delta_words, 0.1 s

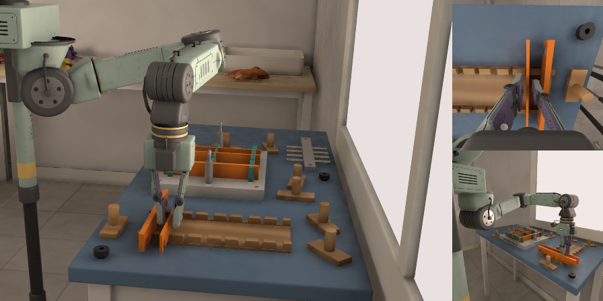R -89 421 978, 0 100 0, -100 0 8, 17. Base. Camera 468, 1 29 96, 100 -4 0

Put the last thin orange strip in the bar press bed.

R down 6 tipaway 0 close 17 B500500500
